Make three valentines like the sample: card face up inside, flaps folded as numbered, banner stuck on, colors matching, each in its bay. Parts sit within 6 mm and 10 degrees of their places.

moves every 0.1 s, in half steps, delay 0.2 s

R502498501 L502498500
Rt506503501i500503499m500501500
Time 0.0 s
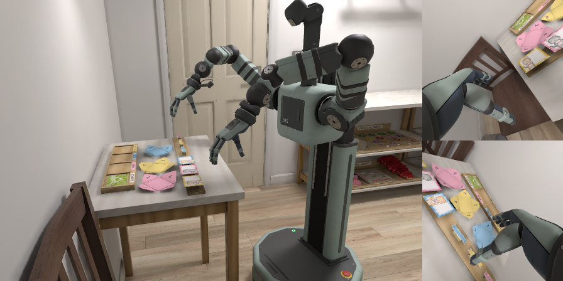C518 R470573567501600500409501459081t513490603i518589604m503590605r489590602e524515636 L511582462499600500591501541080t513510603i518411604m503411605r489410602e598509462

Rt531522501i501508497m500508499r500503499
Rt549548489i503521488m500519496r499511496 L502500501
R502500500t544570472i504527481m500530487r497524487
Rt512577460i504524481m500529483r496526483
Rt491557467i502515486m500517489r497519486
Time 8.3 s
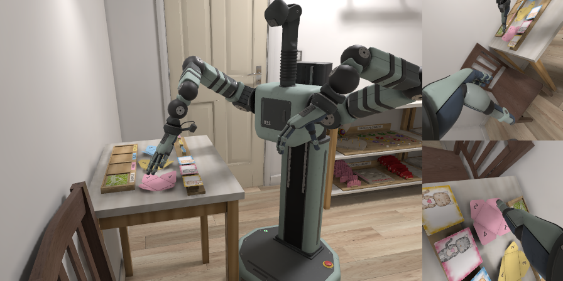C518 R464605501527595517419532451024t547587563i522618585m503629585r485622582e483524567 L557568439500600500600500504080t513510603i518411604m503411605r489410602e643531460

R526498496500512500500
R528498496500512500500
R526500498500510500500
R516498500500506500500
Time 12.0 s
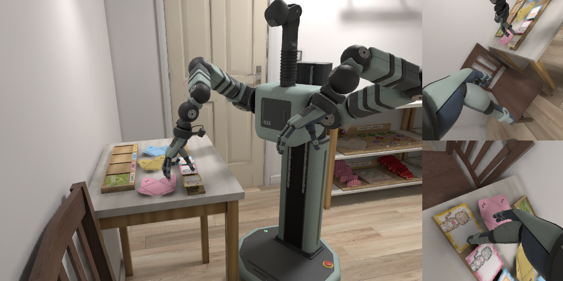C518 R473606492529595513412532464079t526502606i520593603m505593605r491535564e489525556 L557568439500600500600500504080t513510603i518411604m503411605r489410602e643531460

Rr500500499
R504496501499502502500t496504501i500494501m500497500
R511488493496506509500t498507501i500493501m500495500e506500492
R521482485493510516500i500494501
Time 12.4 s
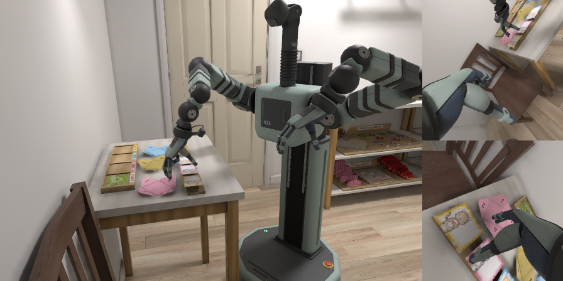C518 R473606492529595513412532464081t515490603i520589604m505590605r492533556e489525556 L557568439500600500600500504080t513510603i518411604m503411605r489410602e643531460

R528486481493514522500i500497500m500495500
R532492478492516527500t500502500m500499500
R531498476492518527500t500507501i500495500m500496500r500500499e554494457
R528504479493516524500t501500500i499500500m500498500r500501500e560496455
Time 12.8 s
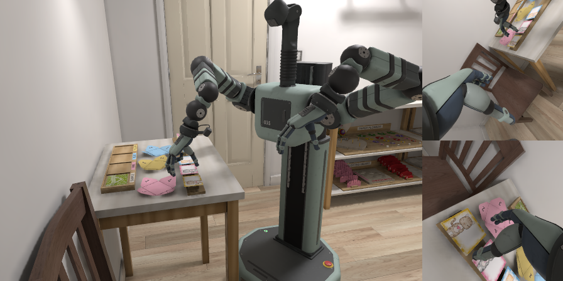C518 R477603489520598508407521469074t512497604i520582605m505585605r492533555e493523553 L557568439500600500600500504080t513510603i518411604m503411605r489410602e643531460

R523508484494512520500t500499500i500501500
R516508490497508513500r500500501
R505506497
hold
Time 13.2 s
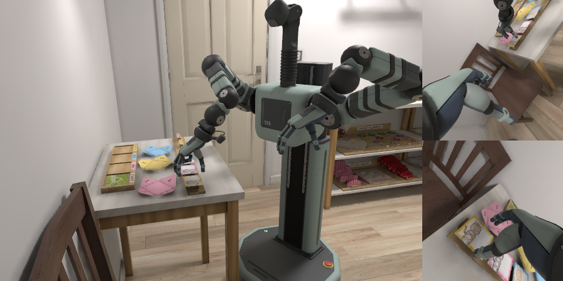C518 R482604484503600501402503479070t513499605i520581605m505582605r492534555e503523545 L557568439500600500600500504080t513510603i518411604m503411605r489410602e643531460

R501500504498500500500
R501498504
hold
hold
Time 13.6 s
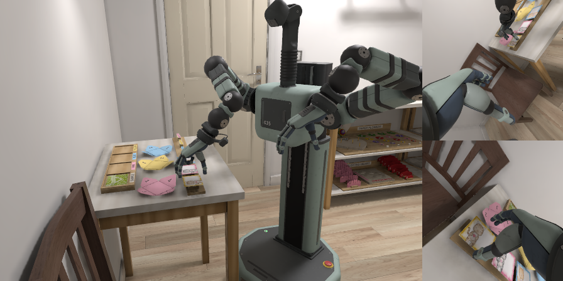C518 R482605483501600501402501481072t513497605i520581605m505582605r492534556e505523544 L557568439500600500600500504080t513510603i518411604m503411605r489410602e643531460

R499520502
R499538502502500500500
R500542502
R500532502
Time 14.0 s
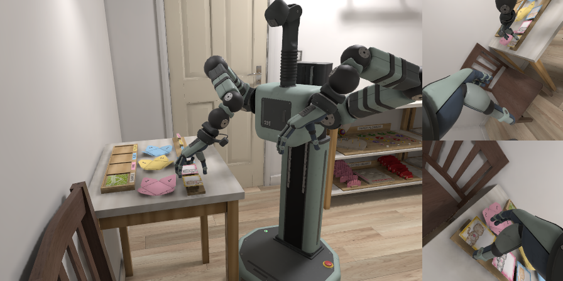C518 R482606483500600500402500481072t512497605i520581605m505582605r492534556e505524543 L557568439500600500600500504080t513510603i518411604m503411605r489410602e643531460

R499518504
hold
hold
hold
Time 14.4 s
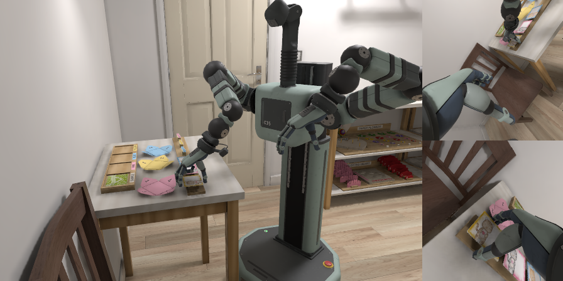C518 R482613483501600501402501481072t512497605i520581605m505582605r492534556e504528541 L557568439500600500600500504080t513510603i518411604m503411605r489410602e643531460

Rt500501500i500498500m500498500
Rt500505500i500495500m500495500
hold
Rt500504500i500495500m500495500
Rt500504500i500496500m500495500
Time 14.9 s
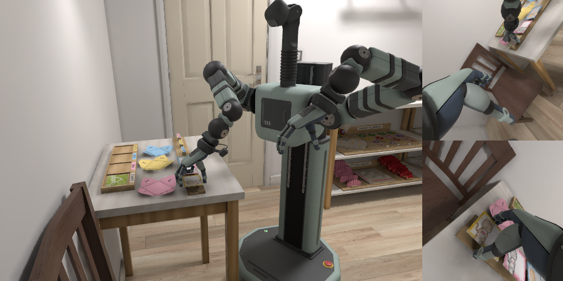C518 R482613483501600501402501481069t513499605i520579605m505580605r492534556e504528541 L557568439500600500600500504080t513510603i518411604m503411605r489410602e643531460

Ri500498500m500498500r500500499
Rt500501500
Rt500501500i500499500m500499500
Rt500503500i500498500m500498500r500500499
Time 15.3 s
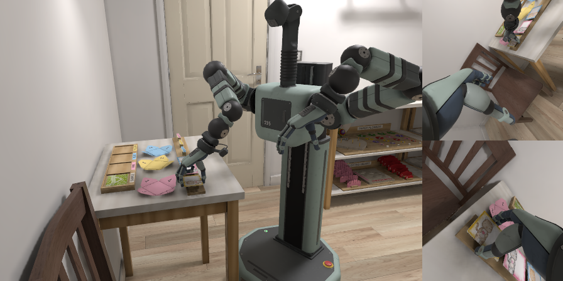C518 R482613483501600501402501481058t513504605i520574605m505575605r492534556e504528541 L557568439500600500600500504080t513510603i518411604m503411605r489410602e643531460

R500494502r500500498
R500488502t500503500i500498500m500498500
R501480504t500503500i500497500m500498500r500500498
R501474504r500501498
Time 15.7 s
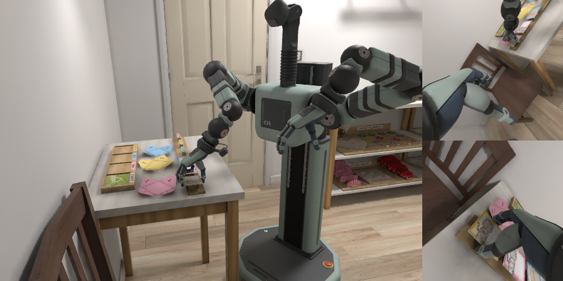C518 R482613483501600501402501481055t513505605i520574605m505573605r492534554e504528541 L557568439500600500600500504080t513510603i518411604m503411605r489410602e643531460

R496466511498494500500t500502500r500501499
R490462517500486500500t500501500
R482468527500472500500i500499500r500500501
R477478532500458500500
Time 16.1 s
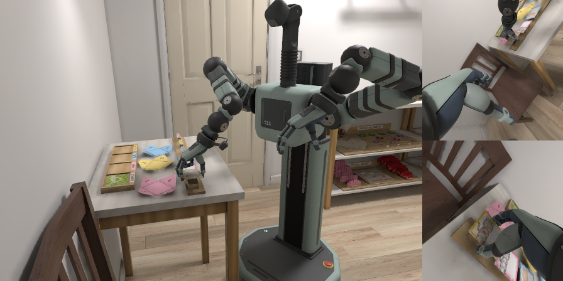C518 R482607484500600501402501478053t512506605i520573605m505572605r492535552e504525543 L557568439500600500600500504080t513510603i518411604m503411605r489410602e643531460

R472486539500446500500
R469490544500438500500t501501500r500500501
R468492548498436500500
R466494549498436500500
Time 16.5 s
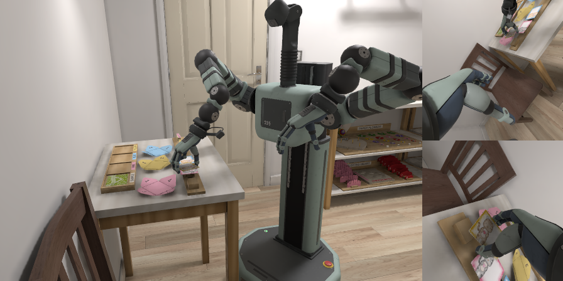C518 R478603489500600501412501453054t512506604i520573605m505572605r492534553e495518557 L557568439500600500600500504080t513510603i518411604m503411605r489410602e643531460

R466498549500436500500e438520605
R466500547500434502500r500499501e447530598
R466500547500434502500e458534592
R468498546500434500500
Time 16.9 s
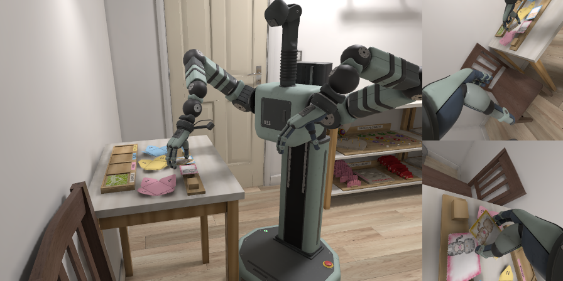C518 R470602500500600500446500416054t513506604i520573605m505572605r492534554e482518579 L557568439500600500600500504080t513510603i518411604m503411605r489410602e643531460

R468498546500434500500
R468500548500434500500
R468500546500436500500
R468500546502436500500
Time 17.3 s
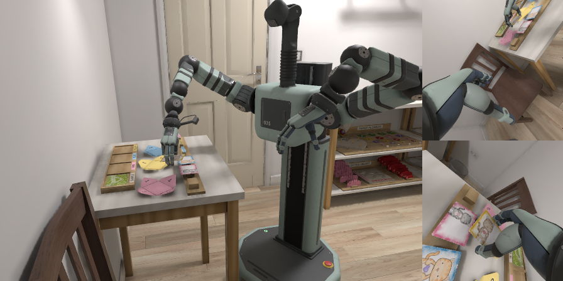C518 R464602508500600500485500401054t513506604i520573605m505572605r492534554e475524596 L557568439500600500600500504080t513510603i518411604m503411605r489410602e643531460

R468500546502436501500
R468500546500434502500
R470500546500434500500
R470500546502434500500
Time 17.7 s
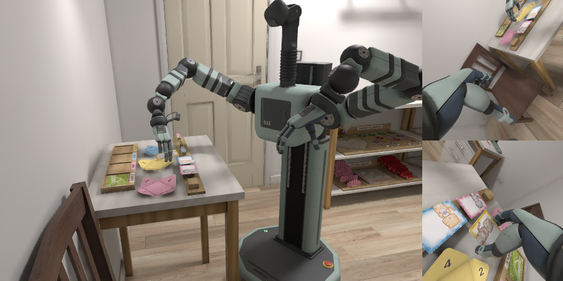C518 R456602518500600500536500407054t513506604i520573605m505572605r492534555e473527600 L557568439500600500600500504080t513510603i518411604m503411605r489410602e643531460

R470502546502436500500
R470502546502436500500t499500500
R473504543502438500500
R474506539500442500500
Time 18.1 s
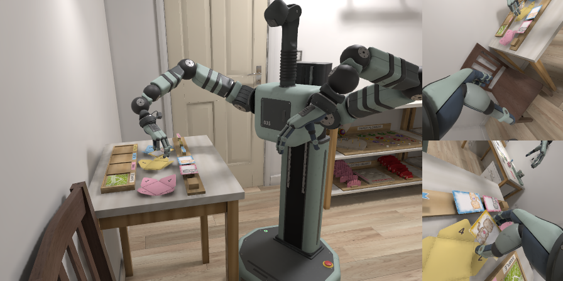C518 R450603526501600500571500429054t513506604i520573605m505572605r492534555e473528594 L557568439500600500600500504080t513510603i518411604m503411605r489410602e643531460

R479510534500452500500t500501500
R484514526502462500500
R490518519502474500500
R495520513500484500500t501501500
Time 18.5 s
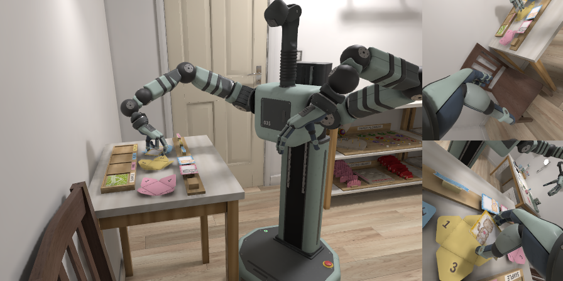C518 R444604534501600500593499463055t512505604i520573605m505572605r492534555e473531584 L557568439500600500600500504080t513510603i518411604m503411605r489410602e643531460

R498514509
hold
hold
hold
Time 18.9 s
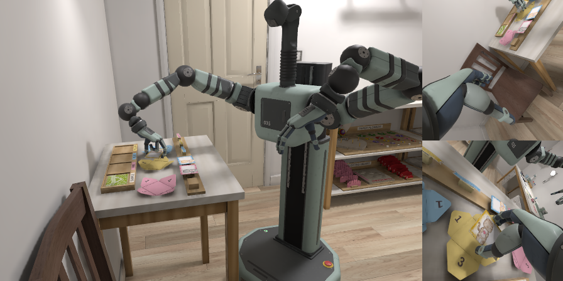C518 R442608537501600501597499476054t513505604i520573605m505572605r492534555e472534581 L557568439500600500600500504080t513510603i518411604m503411605r489410602e643531460

hold
Rt500501500
hold
hold
R502498500
hold
R502500501
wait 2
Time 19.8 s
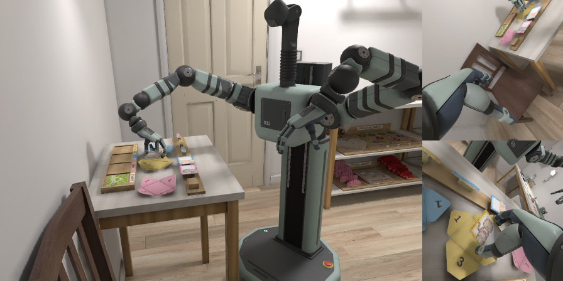C518 R442608537501600501597499476054t513505604i520573605m505572605r492534555e472534581 L557568439500600500600500504080t513510603i518411604m503411605r489410602e643531460

R500498502
R500502502
R500518502
R501536504
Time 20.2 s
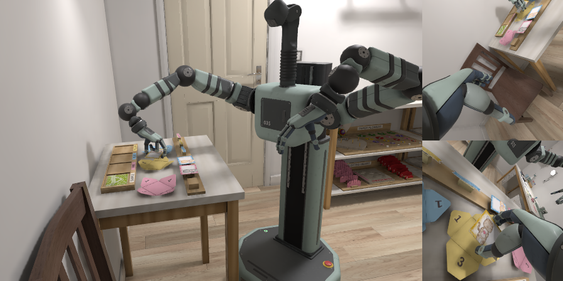C518 R442608537501600501597499476054t513505604i520573605m505572605r492534555e472534581 L557568439500600500600500504080t513510603i518411604m503411605r489410602e643531460

R499538504
R499532504
R500516502
hold
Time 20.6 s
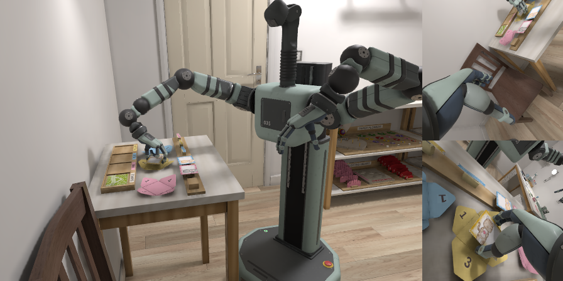C518 R442615537501600501597499476054t513505604i520573605m505572605r492534555e471537580 L557568439500600500600500504080t513510603i518411604m503411605r489410602e643531460

R502498501
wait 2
Rt500501500i500499500
R500496502t500499500i500501500
R502494501m500501500
R502492501t500498500i500502500m500502500
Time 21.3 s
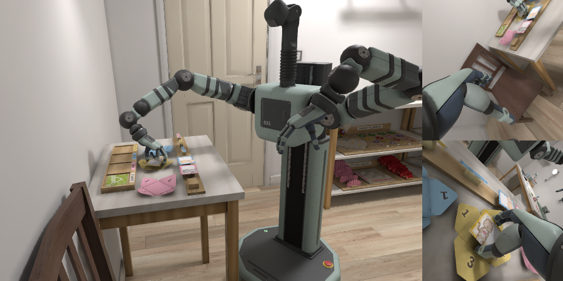C518 R442616537501600501597499476054t513505604i520573605m505572605r492534555e470538580 L557568439500600500600500504080t513510603i518411604m503411605r489410602e643531460

R502488501
R501482504t500496500i500503500m500504500
R501474504t500494500i500506500m500507500
R500466502i500506500m500507500r500500501
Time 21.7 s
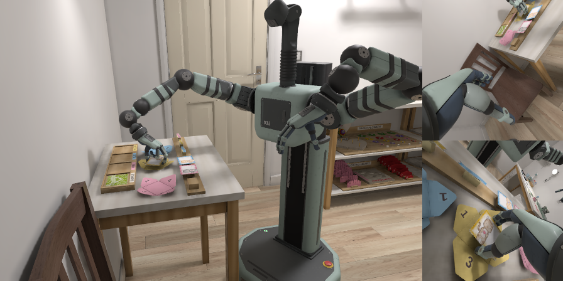C518 R442615537501600501597499476057t513504604i520574605m505573605r492534555e471537580 L557568439500600500600500504080t513510603i518411604m503411605r489410602e643531460

R502460501
R502462501
R502476501
hold
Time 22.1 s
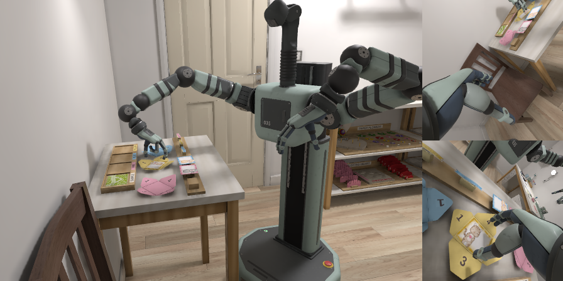C518 R442608537501600501597499476070t513498604i520580605m505580605r492533555e472534581 L557568439500600500600500504080t513510603i518411604m503411605r489410602e643531460

hold
hold
R518492490500494500500t500499500i500501500m500501500
R535486473500490500500
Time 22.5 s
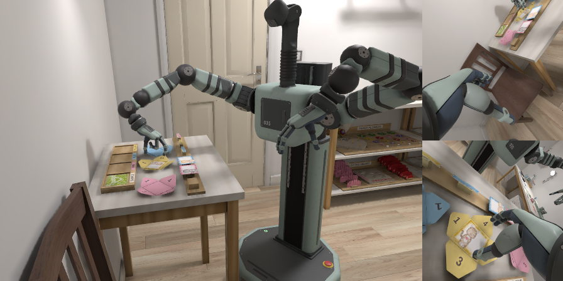C518 R442605537501600501597499476070t513498604i520581605m505581605r492534555e472533581 L557568439500600500600500504080t513510603i518411604m503411605r489410602e643531460

R552486457500484500500
R562492449500480500500
R571496443498476500500
R576498437498474500500
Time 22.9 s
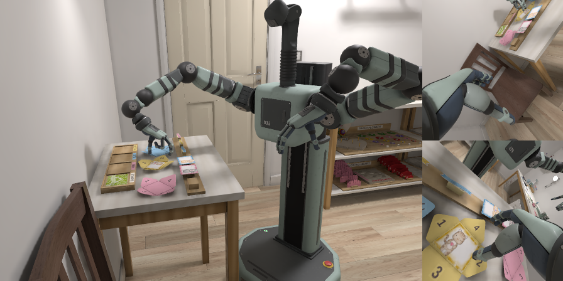C518 R448604532501600501598499482072t513497604i520581605m505581605r492534555e474530579 L557568439500600500600500504080t513510603i518411604m503411605r489410602e643531460

R578500437500474500500
R574502440500474500500
R566502448500476500500
R558504456500480500500
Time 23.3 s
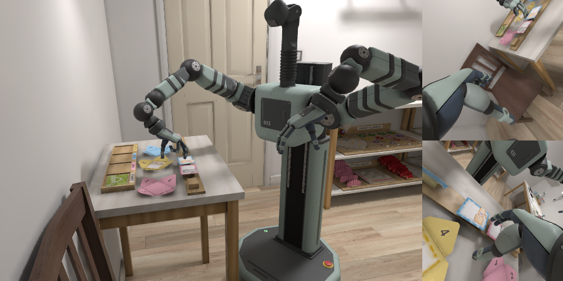C518 R463603519501600501600499500072t513497604i520582605m505581605r492534555e479527570 L557568439500600500600500504080t513510603i518411604m503411605r489410602e643531460

R545506465500486500500
R533508474498490500500
R518506488
hold
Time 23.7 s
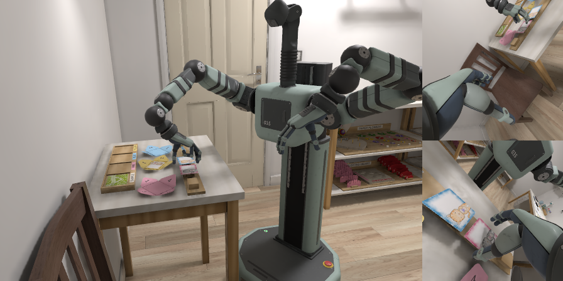C518 R475604509500600502599500515072t513497604i520582605m505581605r492534555e484528561 L557568439500600500600500504080t513510603i518411604m503411605r489410602e643531460

hold
hold
hold
hold
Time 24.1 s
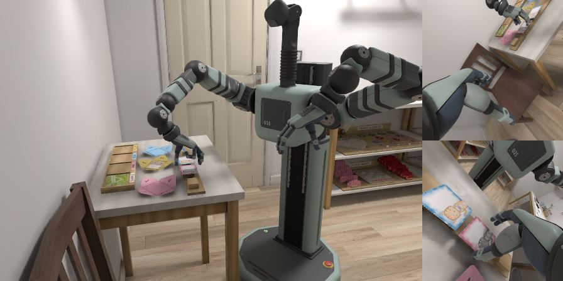C518 R477605507500600501599500517072t513497604i520582605m505581605r492534555e485528560 L557568439500600500600500504080t513510603i518411604m503411605r489410602e643531460

R500518502
R499538502500500498500
R499542502
R499532502
R500516502
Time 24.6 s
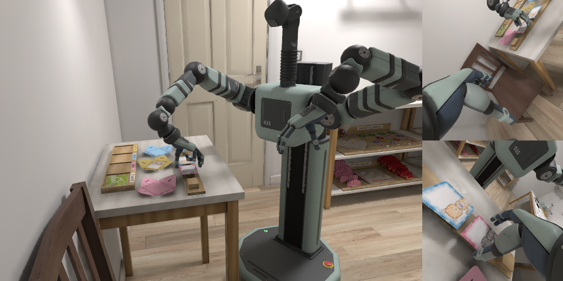C518 R477608507500600501599500517072t513497604i520582605m505581605r492534555e484530559 L557568439500600500600500504080t513510603i518411604m503411605r489410602e643531460

hold
hold
hold
hold
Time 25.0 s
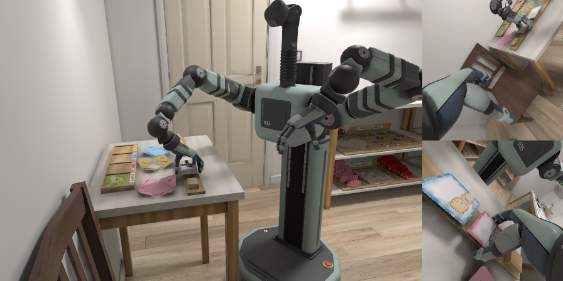C518 R477613507501600501599499517072t513497604i520582605m505581605r492534555e483532557 L557568439500600500600500504080t513510603i518411604m503411605r489410602e643531460

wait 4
Rt500504500i500496500m500497500
Rt500506500i500495500m500495500
Ri500495500
Rt500505500i500495500m500495500
Ri500498500m500499500
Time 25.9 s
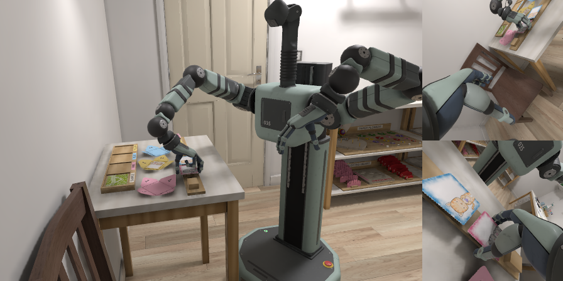C518 R477613507501600501599499517065t513501604i520578605m505578605r492534555e483532557 L557568439500600500600500504080t513510603i518411604m503411605r489410602e643531460

Rt500504500i500497500m500498500r500500498
Rt500502500m501498500r500501500
Rt500504500i500497500r500500499
R499496504m500498500r500500499
R501492504m500498500r500500498
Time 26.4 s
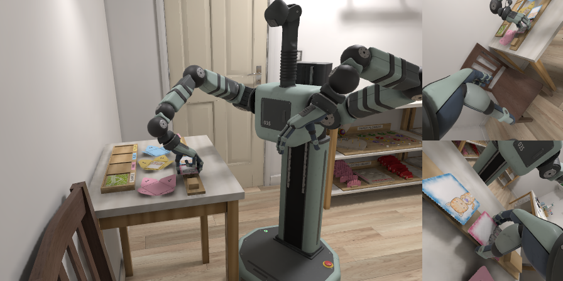C518 R477613507501600501599499517057t513505604i520574605m505575605r492534555e483532557 L557568439500600500600500504080t513510603i518411604m503411605r489410602e643531460

R501484504i500498500
R500476502
R498470500500504500500
R493468496500510500500t500501500
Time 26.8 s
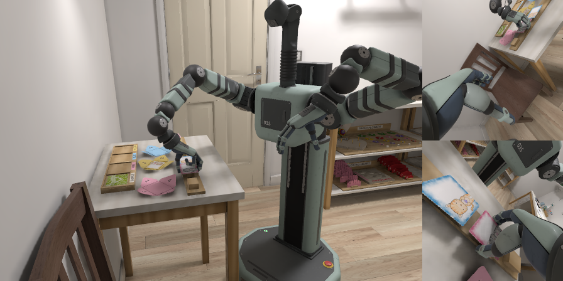C518 R477612507501600501599499517054t513507604i520573605m505573605r492534553e483531558 L557568439500600500600500504080t513510603i518411604m503411605r489410602e643531460

R488472493500522500500r500500501
R486480491500538500500
R481486490498552500500
R481488488498560500500
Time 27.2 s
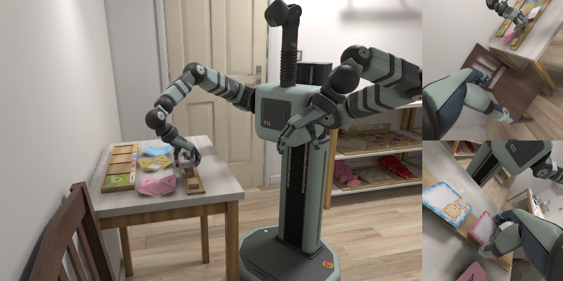C518 R476606506501600501599499512053t513507604i520573605m505572605r492534553e483530560 L557568439500600500600500504080t513510603i518411604m503411605r489410602e643531460

R478490487500564500500
R478492485500564500500
R478494485498564500500r500500501
R478496485498564500500
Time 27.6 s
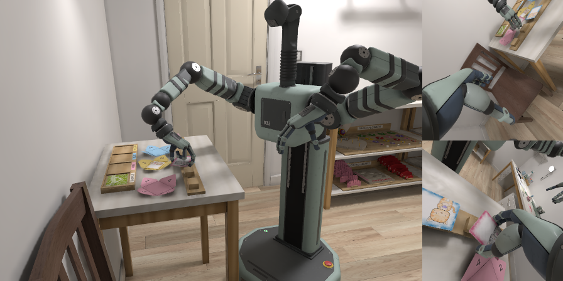C518 R472603503501600501595500469054t513506604i520573605m505572605r492534554e479529568 L557568439500600500600500504080t513510603i518411604m503411605r489410602e643531460

R478496485498566500500
R478498483500566500500e488504529
R478498483500564500500
R478500485500564500500
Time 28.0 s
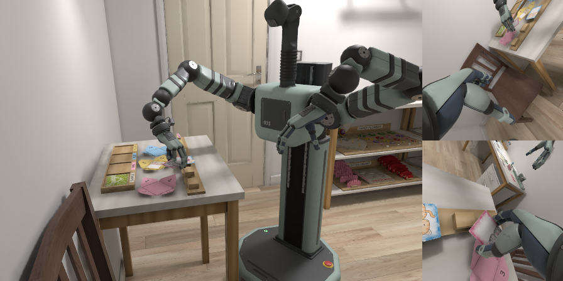C518 R467603499500600500571500429054t513506604i520573605m505572605r492534555e476528576 L557568439500600500600500504080t513510603i518411604m503411605r489410602e643531460

R478498485498564500500
R478498485498564500500
R478500483500564500500
R479502482500564500500
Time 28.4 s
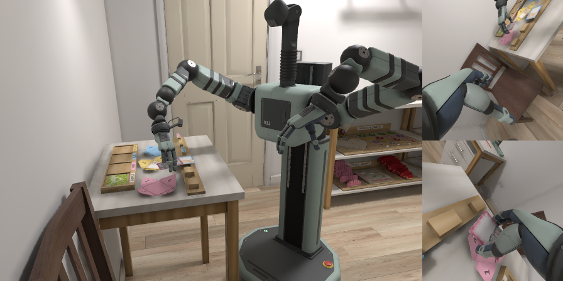C518 R462603495500600501531500405054t513506604i520573605m505572605r492534555e475528581 L557568439500600500600500504080t513510603i518411604m503411605r489410602e643531460

R479502482500564500500
R480502484500566500500
R480504484500564500500
R480506486500560502500
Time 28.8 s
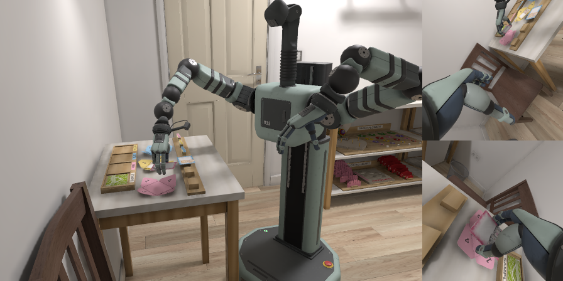C518 R458603491501600501485501401054t513506604i520573605m505572605r492534555e476527579 L557568439500600500600500504080t513510603i518411604m503411605r489410602e643531460

R483508488499552502500e513508458
R488508491498544500500e510512463
R490512494500534498500
R493516496500522500500
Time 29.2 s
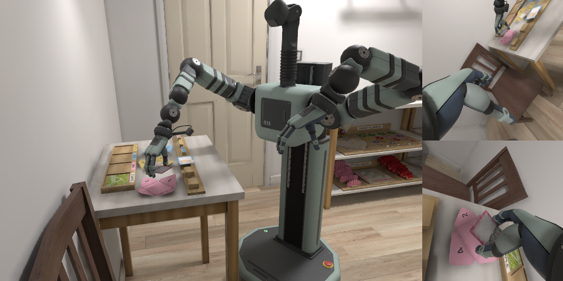C518 R454605488500600501448501414054t513506604i520573605m505572605r492534555e479526571 L557568439500600500600500504080t513510603i518411604m503411605r489410602e643531460

R496516499500510500500
R499508502500504500500
R500500502
hold
